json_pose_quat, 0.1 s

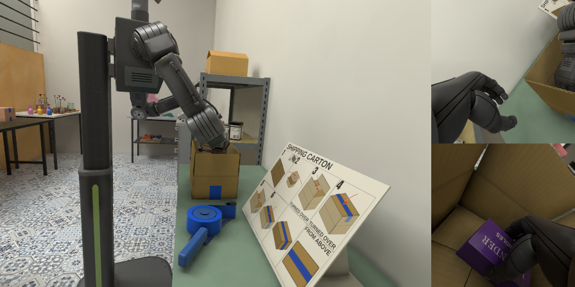R 388 -27 815, -1 0 -100, 44 90 0, 52, tips 13 5 105, 17 69 106, 3 69 105, -11 69 102, -24 68 92. L 427 133 1008, 19 -15 -97, -78 58 -24, 30, tips 13 -18 104, 18 -61 105, 4 -60 105, -10 -61 102, -23 -63 92. Base. Camera -46 -993 1165, 40 90 -20, 92 -40 6
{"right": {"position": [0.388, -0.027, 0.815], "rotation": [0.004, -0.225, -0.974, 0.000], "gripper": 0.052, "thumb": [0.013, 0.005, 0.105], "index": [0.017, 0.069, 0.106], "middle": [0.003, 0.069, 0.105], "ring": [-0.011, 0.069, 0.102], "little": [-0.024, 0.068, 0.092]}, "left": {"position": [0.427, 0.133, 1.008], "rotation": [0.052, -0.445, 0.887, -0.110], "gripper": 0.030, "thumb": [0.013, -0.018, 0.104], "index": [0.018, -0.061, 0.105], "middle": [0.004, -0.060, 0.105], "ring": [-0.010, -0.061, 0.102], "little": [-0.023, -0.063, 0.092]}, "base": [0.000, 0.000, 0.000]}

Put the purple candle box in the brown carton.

{"right": {"position": [0.389, -0.027, 0.814], "rotation": [0.003, -0.225, -0.974, 0.000], "gripper": 0.055, "thumb": [0.013, 0.003, 0.105], "index": [0.017, 0.072, 0.106], "middle": [0.003, 0.072, 0.105], "ring": [-0.011, 0.071, 0.102], "little": [-0.024, 0.070, 0.091]}, "left": {"index": [0.018, -0.060, 0.106], "little": [-0.023, -0.062, 0.092]}}
